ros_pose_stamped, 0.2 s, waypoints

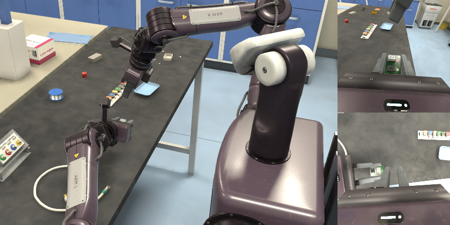R 489 -394 177, 39 -15 -91, 0 -99 16, 17. L 486 -349 91, 0 -94 -34, -100 0 0, 34. Camera 65 620 801, 23 -81 -54, -95 -30 3
right_pose: {position: {x: 0.4893, y: -0.3942, z: 0.1767}, orientation: {x: 0.977, y: 0.017, z: 0.196, w: 0.078}}
right_gripper: {position: 0.0174}
left_pose: {position: {x: 0.4857, y: -0.3488, z: 0.0911}, orientation: {x: 0.580, y: -0.579, z: 0.407, w: 0.404}}
left_gripper: {position: 0.0337}

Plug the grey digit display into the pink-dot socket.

right_pose: {position: {x: 0.4897, y: -0.4203, z: 0.1893}, orientation: {x: 0.978, y: 0.016, z: 0.193, w: 0.083}}
left_pose: {position: {x: 0.4817, y: -0.3473, z: 0.0476}, orientation: {x: 0.594, y: -0.591, z: 0.386, w: 0.386}}
left_gripper: {position: 0.0217}
